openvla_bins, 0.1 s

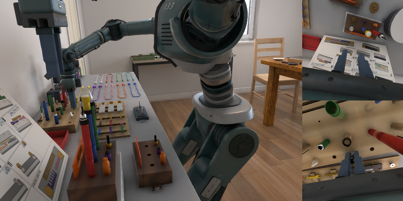R -334 18 976, 6 95 31, -20 -29 93, 9. L -177 -59 419, 3 95 31, 16 30 -94, 27. Base. Camera 354, -5 -95 -30

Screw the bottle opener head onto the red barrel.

127 118 125 127 109 122 1 128 128 128 128 128 128 64 128 128 128
